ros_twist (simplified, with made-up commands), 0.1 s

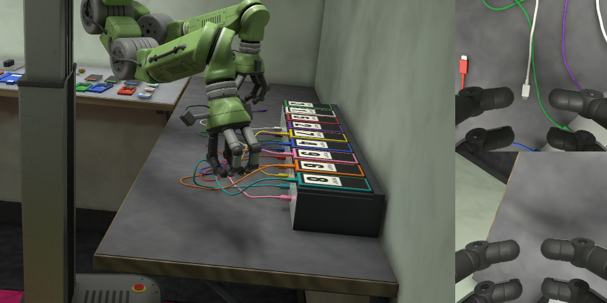R 319 -604 129, 20 -35 -91, -30 86 -40, 15, tips 18 -16 130, 18 16 131, -18 16 131, -18 -15 130. L 426 7 121, 0 0 -100, 87 49 0, 26, tips 18 21 130, 18 -21 130, -18 -21 131, -18 21 131. Base. Camera 144 -1638 523, 14 94 -31, 99 -12 8

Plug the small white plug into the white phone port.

right_twist: {linear: {x: 0.000, y: 0.000, z: 0.000}, angular: {x: 0.00, y: 0.00, z: 0.00}}
right_gripper: {position: 0.016}
right_thumb: {thumb_x: 0.000, thumb_y: 0.000, thumb_z: 0.000}
right_index: {index_x: 0.000, index_y: 0.000, index_z: 0.000}
right_middle: {middle_x: 0.000, middle_y: 0.000, middle_z: 0.000}
right_ring: {ring_x: 0.000, ring_y: 0.000, ring_z: 0.000}
left_twist: {linear: {x: -0.004, y: -0.010, z: -0.154}, angular: {x: 0.00, y: 0.00, z: -0.26}}
left_gripper: {position: 0.026}
left_thumb: {thumb_x: 0.000, thumb_y: 0.000, thumb_z: 0.000}
left_index: {index_x: 0.000, index_y: 0.000, index_z: 0.000}
left_middle: {middle_x: 0.000, middle_y: 0.000, middle_z: 0.000}
left_ring: {ring_x: 0.000, ring_y: 0.000, ring_z: 0.000}
cmd_vel: {linear: {x: 0.000, y: 0.000}, angular: {z: 0.00}}
